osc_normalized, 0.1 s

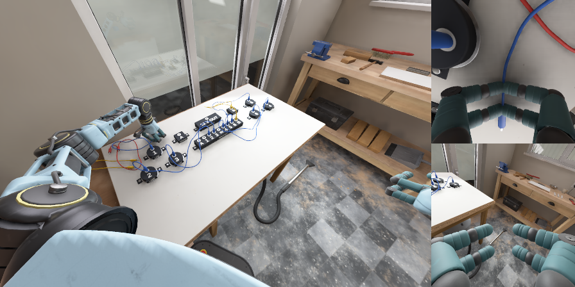R 489 -396 234, 93 0 -36, 11 -96 27, 25, tips 19 -21 109, 19 21 109, -19 21 109, -19 -21 109. L 474 523 8, 1 0 -100, 3 100 0, 0, tips 19 5 106, 19 -5 106, -19 -7 105, -19 5 105. Base. Head 22 50. Camera 119 26 590, 60 25 -76, 38 -92 0

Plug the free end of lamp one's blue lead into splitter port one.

[0.000, 0.000, 0.000, 0.000, 0.000, 0.000, 0.54, 0.000, 0.000, 0.000, 0.000, 0.000, 0.000, 0.000, 0.000, 0.000, 0.000, 0.000, 0.000, 0.000, 0.000, 0.012, 0.000, 0.000, 0.000, 1.00, 0.000, 0.000, 0.000, 0.000, -0.005, 0.006, 0.000, -0.002, 0.006, 0.000, 0.005, 0.008, 0.000, 0.000, 0.000, 0.000, 0.000]
